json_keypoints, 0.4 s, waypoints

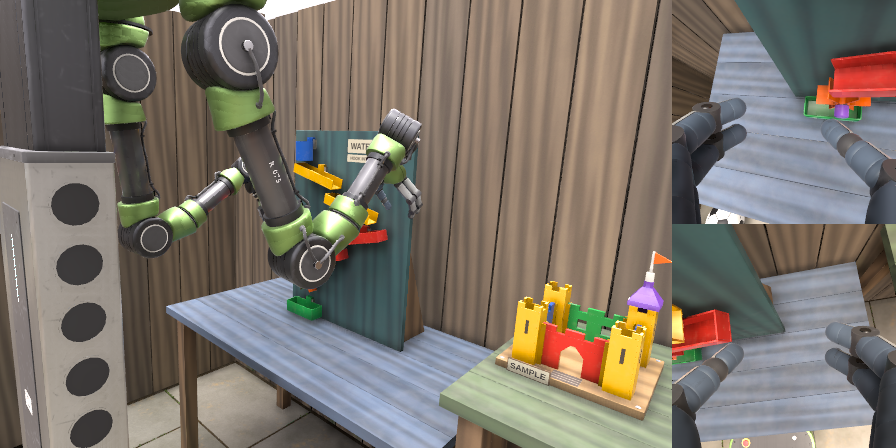R 585 -213 436, 54 1 -84, -6 -100 -5, 65, tips 0 -41 145, 12 41 147, -12 41 146. L 558 230 310, 57 27 -78, 5 -95 -30, 59, tips 0 39 145, 12 -38 147, -12 -38 147. Base. Camera -308 -829 588, 72 67 -18, 69 -72 4
{"right": {"points": [519.3, -214.2, 537.2, 587.1, -171.1, 438.4, 582.1, -255.8, 434.5], "thumb": [0.0, -41.4, 145.1], "index": [11.5, 40.8, 146.6], "middle": [-11.5, 40.7, 146.3]}, "left": {"points": [490.6, 197.1, 403.4, 560.3, 192.2, 298.0, 556.5, 267.8, 322.0], "thumb": [0.0, 38.7, 145.2], "index": [11.5, -37.9, 146.7], "middle": [-11.5, -37.7, 146.6]}, "base": [0.0, 0.0, 0.000]}

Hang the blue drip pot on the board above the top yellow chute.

{"right": {"points": [510.4, -264.8, 500.2, 583.2, -228.1, 402.3, 575.2, -313.1, 401.8], "thumb": [0.0, -41.7, 145.1], "index": [11.5, 41.3, 146.5], "middle": [-11.5, 40.8, 146.3]}, "left": {"points": [490.7, 197.0, 403.3, 560.4, 192.1, 297.9, 556.6, 268.0, 322.0], "thumb": [0.0, 38.8, 145.0], "index": [11.5, -37.5, 146.5], "middle": [-11.5, -37.7, 146.5]}, "base": [0.1, 0.0, 0.000]}
